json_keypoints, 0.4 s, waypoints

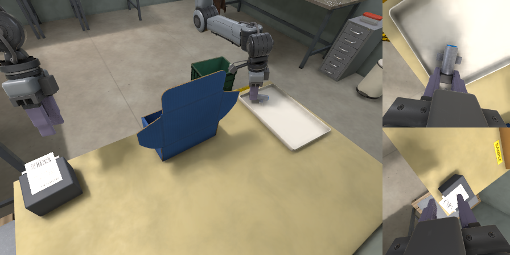R 657 -208 176, 33 8 -94, 94 2 34, 44. L 455 439 34, 6 17 -98, 94 -34 0, 26. Base. Camera 1028 57 555, -63 14 -76, 17 98 4
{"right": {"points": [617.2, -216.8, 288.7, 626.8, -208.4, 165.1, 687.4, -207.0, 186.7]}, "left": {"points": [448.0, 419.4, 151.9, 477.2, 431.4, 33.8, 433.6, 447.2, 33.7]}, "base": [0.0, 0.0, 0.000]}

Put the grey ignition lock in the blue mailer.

{"right": {"points": [618.1, -216.6, 288.5, 627.9, -208.2, 164.9, 688.5, -206.7, 186.6]}, "left": {"points": [452.0, 388.1, 191.0, 477.7, 399.7, 73.9, 462.1, 412.9, 73.6]}, "base": [-0.1, 0.1, 0.000]}
